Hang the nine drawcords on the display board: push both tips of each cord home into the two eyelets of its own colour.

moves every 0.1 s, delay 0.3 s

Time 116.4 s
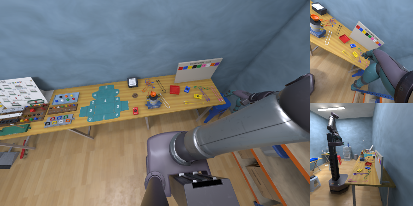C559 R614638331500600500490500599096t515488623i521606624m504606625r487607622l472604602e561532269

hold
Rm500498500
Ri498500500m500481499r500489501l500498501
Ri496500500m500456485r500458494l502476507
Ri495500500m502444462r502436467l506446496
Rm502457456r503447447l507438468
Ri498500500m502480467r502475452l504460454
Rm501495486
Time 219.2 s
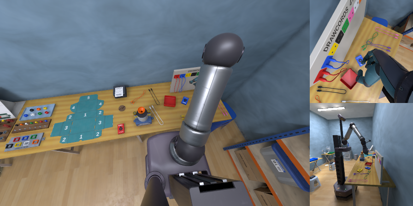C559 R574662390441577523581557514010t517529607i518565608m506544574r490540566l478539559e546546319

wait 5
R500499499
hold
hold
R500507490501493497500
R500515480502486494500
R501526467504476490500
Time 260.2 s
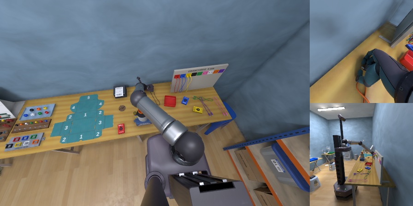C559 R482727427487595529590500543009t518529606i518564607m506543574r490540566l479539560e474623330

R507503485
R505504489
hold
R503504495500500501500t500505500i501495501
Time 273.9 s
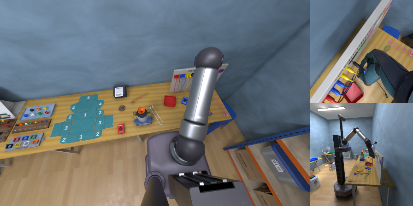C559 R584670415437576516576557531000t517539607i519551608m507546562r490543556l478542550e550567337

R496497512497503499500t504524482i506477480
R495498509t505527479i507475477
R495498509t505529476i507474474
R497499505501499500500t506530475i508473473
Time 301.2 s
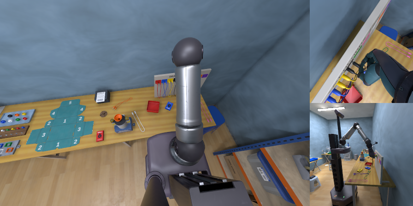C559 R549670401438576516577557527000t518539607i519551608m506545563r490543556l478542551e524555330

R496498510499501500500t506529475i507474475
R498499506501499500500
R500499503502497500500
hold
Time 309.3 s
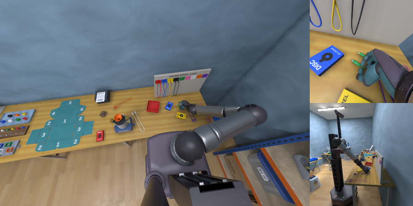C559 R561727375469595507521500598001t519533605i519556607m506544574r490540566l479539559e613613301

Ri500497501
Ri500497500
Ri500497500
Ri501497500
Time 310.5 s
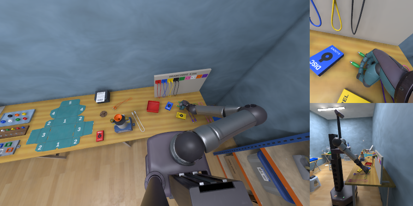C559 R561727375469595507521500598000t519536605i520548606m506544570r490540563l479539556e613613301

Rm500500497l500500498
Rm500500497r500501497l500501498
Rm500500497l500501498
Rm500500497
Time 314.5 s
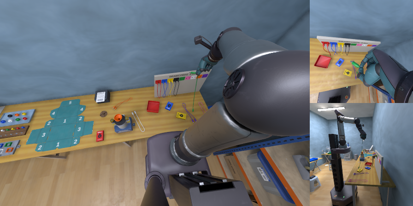C559 R554607359471592473534536587000t518538606i520549607m507545562r490543556l478542550e534527267

R441505459479507515500
R441511459482508513500
R445523462486510510500
R452535467491513506500
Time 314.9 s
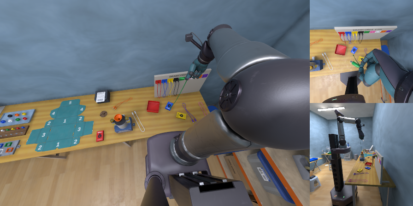C559 R535606346454577456532561572000t518539606i520549607m507545562r490543556l478542550e532527264

R469550478496519502500
R487560491501526498500
R505564503504533495500
R517563511506537492500
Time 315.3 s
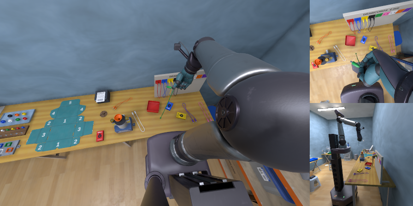C559 R519615335442567454536572560000t518539606i520549607m507545562r490543556l478542550e529527260

R527559517506539490500
R533555522505540489500
R538550526504538490500
R543547530502534492500
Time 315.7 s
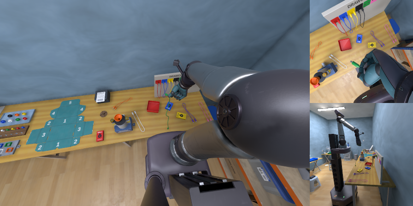C559 R521635339435573480560566545000t518539606i520549608m507545562r490543556l478542550e531527263

R547543533501525495500e536510558
R550541535500517497500e540515560
R553538537e542519558
R554536537
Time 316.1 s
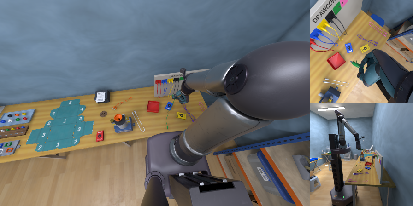C559 R534651348439579506578559520000t518539606i520549608m507545562r490543556l478542550e540528278

R553534539
R549532541
R535524540
R519515537
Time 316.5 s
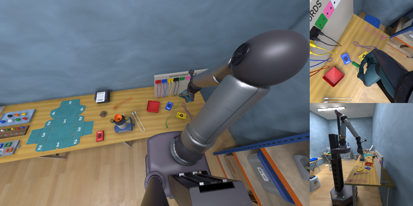C559 R552664362440579510580558513000t518539606i520549608m507545562r490543556l478542550e553535296

R506506528
R500502518t505528477i507474474
R499500509t504524481i506477478m500501499r499500499
Rt503521485i505480482m500501498r499501498l500501499
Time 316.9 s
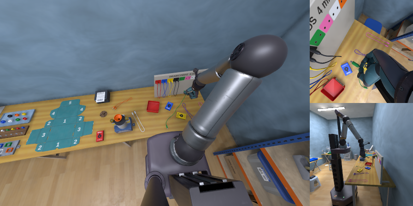C559 R558669372440580510580558514000t518539606i520549608m507545562r490543556l478542550e559542307

Rt502517489i504483486
Rt502515491i504485489m500500499
Rm500500501r500500501
Rl500499501
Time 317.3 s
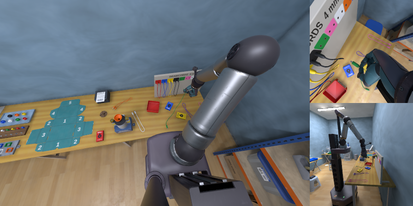C559 R558669375441580511580558514000t518538606i519549608m507546560r489544554l478543550e559543309

Ri504485488m500499502
hold
Rr500499500
hold
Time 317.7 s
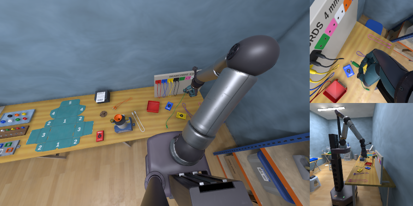C559 R558669375441580511580558514000t518537607i519549608m507546561r490544555l477542550e559543309

Rl501500500
hold
R500500501502500501500
R500500508506499501500
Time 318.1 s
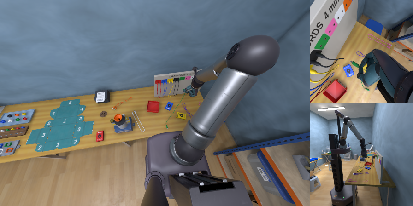C559 R558669375441580511580558514000t518537607i519549608m507545562r490543556l477542550e559543309

R499501516511497501500
R499502525516496502500
R498502530519495503500
R498502533521494504500
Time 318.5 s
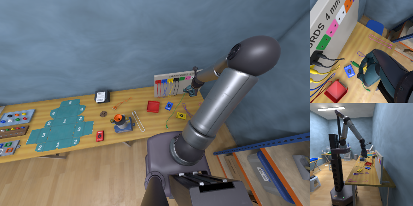C559 R558669377440579514580558517000t518537607i519549608m507545562r490543556l478542550e560543309

R497501535520495504500t502518489i504483486
R497501536514497503500t502521486i505481483
R496500534t503522484i505480481
R496500527t502518488i504483485m500501500r500501499
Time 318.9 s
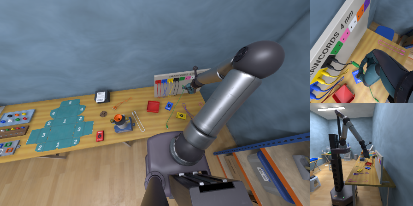C559 R557670388436572526576555534000t518537607i519549608m507545562r490543556l478542550e569548310

R496499519502500500500t502515491i504485488
R497499512
R498499509
R498499508r500500501
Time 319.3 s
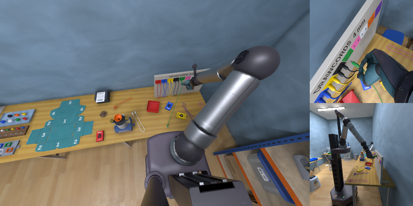C559 R556670398435570530575554538000t518538606i519549608m507545562r490544555l478542550e571552314

R498499507
R498499508499501500500
R499499508
R498498510498503500500t502518489i504483486m500499501
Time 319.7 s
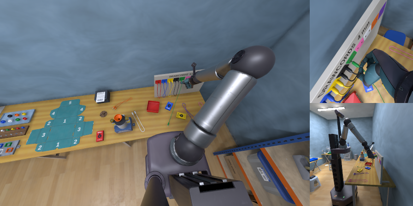C559 R555670401435569530575554539000t518537606i519549608m507546562r490544556l478542550e570553315

R498498512498503499500t503521486i505481483
R497497513497504499500t503523483i506479480
R496496514498503499500t503526480i506477477
R495496513t504528478i507475475
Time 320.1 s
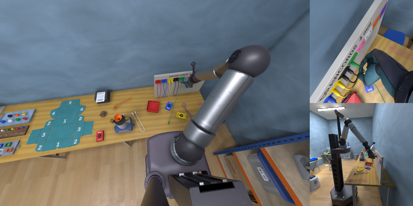C559 R555670403435570530576555536000t518537606i519549608m507545563r490544556l478542550e568553318

R496498509t505529476i507474473
R499498505502499500500
R500498502503498500500
hold
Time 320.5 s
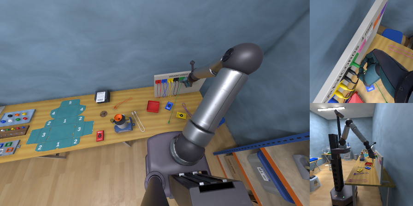C559 R555670404436571530577555532000t518538606i519549607m507545563r490544556l478542550e565553320

hold
R500499503
hold
hold
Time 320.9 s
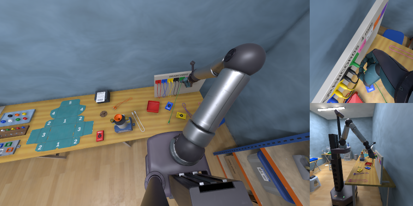C559 R555670404436571530576554535000t518539606i519549608m507545563r490544556l478542550e566553319

hold
R500499502
Rt504524483i506479480m500500502r500499501l500499501
R500498500t501510493i501495493m500500504r500497505l501499503
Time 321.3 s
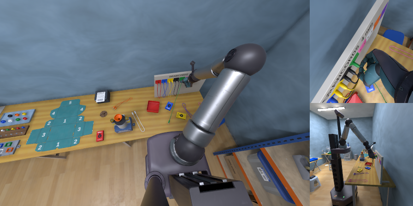C559 R555670404436571530576554535000t518539606i520549608m507545563r490544556l478542550e566553319

R501498500t500494500i499512500m500499509r500497508l501498507
R503495499t499490501i498516500m499500506r500499505l501498505
R508491498t498488503i496516501m499500506r500500502l500499503
R511489491t498492501i497508500m500500504r500500502l500500502
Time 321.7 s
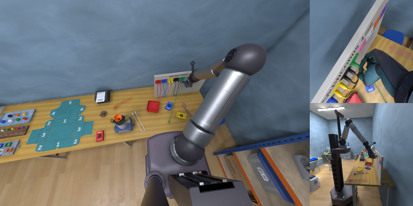C559 R555670403436571530576554535000t519537605i521554607m507544569r490541562l479540555e566553318

R513486484499500500500t500498500i499501500r500499503l500500502
R515486472495503499500t500501499e500485479
R516487462491506497500l500500502e489479478
R516488453488508496500t500501500r500500501l501500501
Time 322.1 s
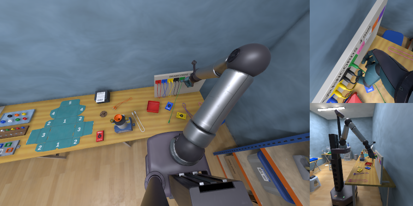C559 R558667401436571530576554535013t517527607i517566607m506544574r490541564l478539558e568551315

R515490451487509496500
R512492457489508497500
R509494466491506498500
R506496477494503498500
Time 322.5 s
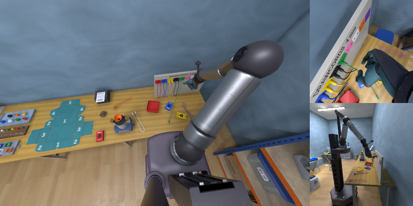C559 R563664389440576527580555524011t517529606i518565608m507544574r490540566l479539559e564544308

R504497486496502499500
hold
hold
hold
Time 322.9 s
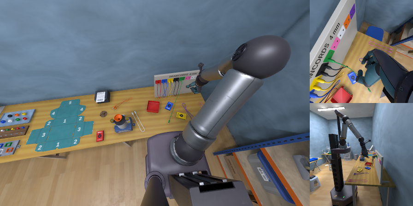C559 R565663380444579524583554515010t517529607i518565608m507544574r490540566l479539559e560540304

hold
hold
R493496492498493498500
R485493484494486496500
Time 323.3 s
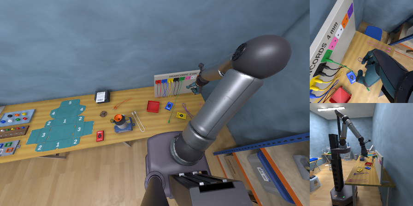C559 R566662379444579523583555514010t517529607i518565608m507544574r490540566l479539559e559540304

R477489476488478493500
R472487471483473491500
R469486469486468489500
R469486468492465490500
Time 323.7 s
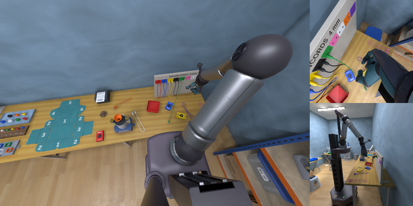C559 R562661375444582513583553520010t517529607i518565608m507544574r490540566l479539559e557538302

R471487469500462495500
R474489472506461500500
R477491475509460505500
R479493478510461508500e524498471
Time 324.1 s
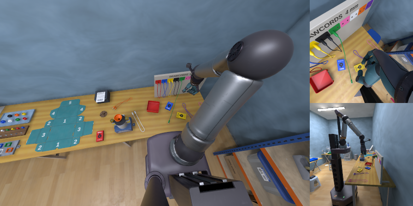C559 R553657365454588485576547544010t517529607i518565608m507544574r490540566l479539559e551534297

R480496479509461510500e535503475
R480498479508461511500
R479503478507460511500
R478507478507460511500
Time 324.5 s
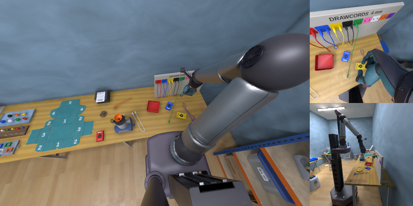C559 R546655357458587474547546575010t517529607i518565608m507544574r490540566l479539559e557533288

R477518477508460508500
R478528478510460506500
R482539482514462505500
R487547487517463507500
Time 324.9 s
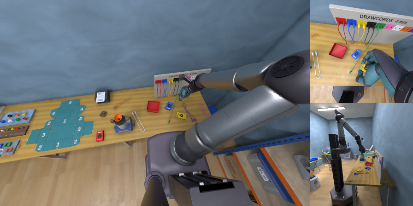C559 R538658349464585462500541591010t517529607i518565608m507544574r490540566l479539559e571538284

R492552492519464509500
R496554496519465511500
R497554498516464511500
R498555500513463509500
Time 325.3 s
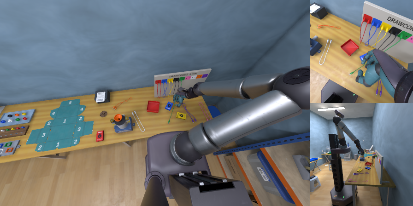C559 R535670345472588463465527590010t517529607i518565608m507544574r490540566l479539559e591553289

R498560500511461505500
R498565500511462502500e522583525
R498566499510463501500
R498562499509467502500
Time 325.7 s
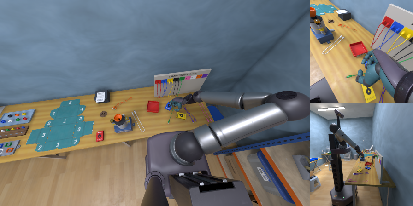C559 R534691346478592467426507567010t517529607i518565608m507544574r490540566l479539559e609582293

R499551499506476502500
R499538499504486501500
R499523499
hold
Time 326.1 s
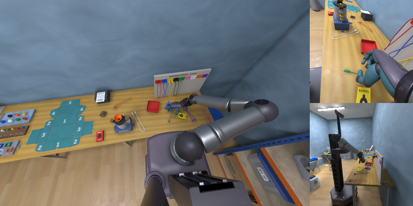C559 R534708346487594469409501541010t517529607i518565608m507544574r490540566l479539559e612605301

hold
hold
hold
R497510490t500502500i500499500
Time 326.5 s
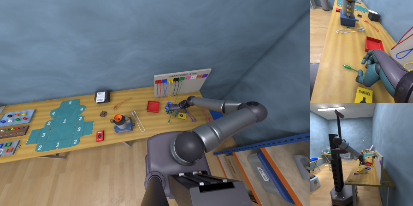C559 R534714346488595470407500537010t517529607i518565608m507544574r490540566l479539559e612610303

R494521482t500504499i500496499m500500499r500500499
R493531478500501500500t500503500i500497500m499500500r500501500
R494534481t501505498i501495498m500500499r500500499l500500499
R495530488t500501500i500499500m500500501r500500501l500500501
R497523494t501503498i501495498m500500499r500500499l500500499
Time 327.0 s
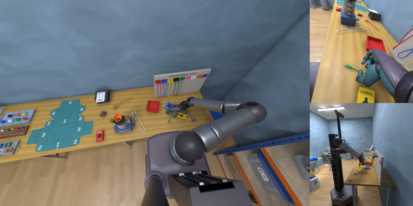C559 R533718343488595470407500537007t517531606i518563607m507544574r490540566l479539559e612613303

R499513497t500498501i500501501m500500501r500500501l500500501
hold
Ri499503502
Rt499502502i500497502
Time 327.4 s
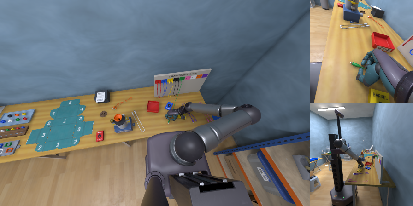C559 R532727339488595470407500537002t518535605i519559606m506543573r490540566l479539559e612619303

hold
hold
Rt499503501i500496501
R499503499i500496500
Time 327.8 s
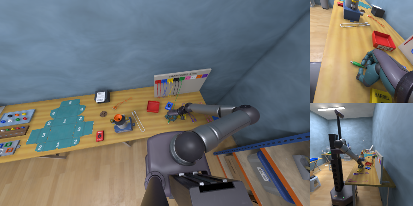C559 R532727339488595470407500537001t518535605i518559607m506543574r490540567l479539560e612619303

Ri500496500
Rt499497500i500496500
Ri500496500
hold
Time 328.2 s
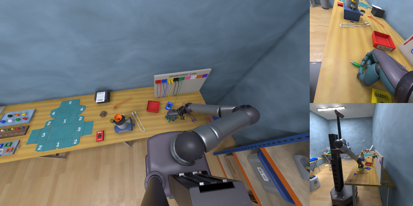C559 R532727339488595470407500538000t518537606i519554607m506543574r490540567l479539560e612619303

Rt500504498i501497498m500500499r500500498l500500499
Rt501511496i502492495m500500497r500500497l500500497
Rt502516493i503488492l501500497
Rm500500497r500500497
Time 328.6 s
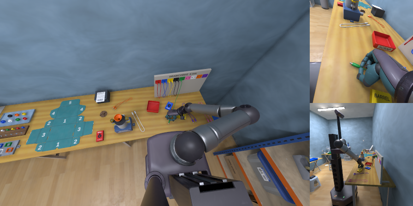C559 R532727339488595470407500538000t518535605i519551607m506543574r490540567l479539560e612619303

Rt501514493m500500497r500500497l501501498
Rm500500497l500500498
Rm500500497r500500497l500500498
Rm500500497r500500497l500500498
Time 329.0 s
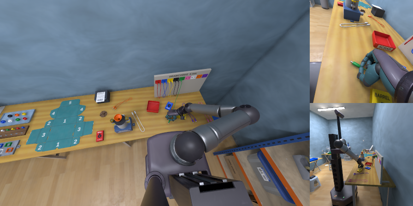C559 R532727339488595470407500538000t518538605i519551606m507544571r490540563l479539557e612619303

Rm500500497l500501498
Rm500500497r500501497l500501498
Rm500500497l500501498
Rl500501498
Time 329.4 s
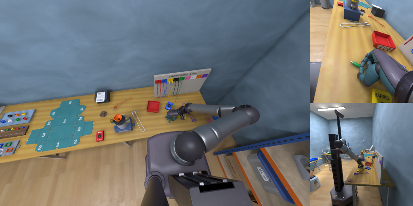C559 R532727339488595470407500538000t518538605i519551606m507544567r490540559l479540554e612619303

Rm500501498r500501499
hold
R500500499t502520488i504483488r499502499
R500495499t504527480i506477480
R500487500t504528479i506476479
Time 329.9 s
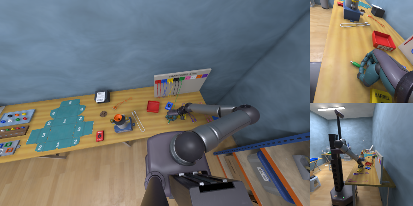C559 R532727339488595470407500538000t518538605i519551606m507545563r490542557l478541551e612619303

R500477501500501500500
R502468503499506499500t504523483i505478483m500501499r500501499l500501499
R504460505498516497500t503520486i504481486m500501498r500501498l500501498
R507456507496527495500t503517489i504484489
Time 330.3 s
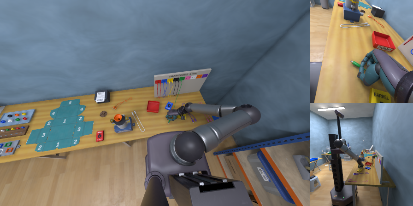C559 R532724339488595470407500538000t518540605i519551607m507545563r490543556l478542551e612617303

R509454510494535493500t502514491i503486491
R512456514493538493500t502516490i503485489l500500501
R514459518492539494500t503519487i504482486m500500501r500500501
R516461521492540495500t503522484i505479483
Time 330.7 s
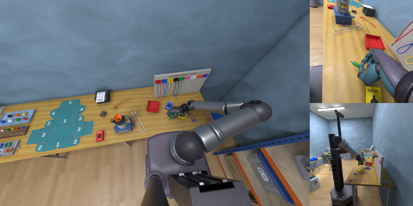C559 R534710342485594470422507562000t518539606i519551608m507546561r490544555l478543549e611600301

R519464524491540495500t504525481i506477480l501499501
R520467526491540496500t503522484i505480483l501500500
R522470529491540497500t503518488i504483487m500500499r500501499l500500499
R523472531491540498500t502515491i503486490r500500499
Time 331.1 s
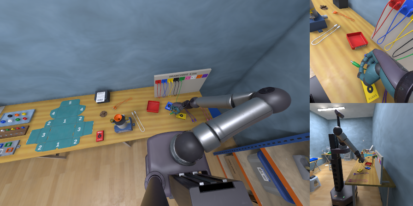C559 R539699348478593469451517585000t518539606i519551607m507546562r490543556l478542551e603578302

R524474532490540499500m499500500
R524475532490540501500m500500501l501500501
R524476531490540502500r500500501
R524476532491540502500
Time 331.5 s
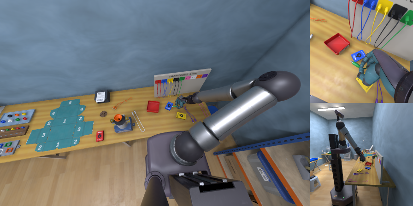C559 R546689359466590472497529596000t518539606i519551608m506546561r490543555l477542550e591562305

R524476532491540503500
R524475534492540504500
R523475534492540505500
R523475534493540506500
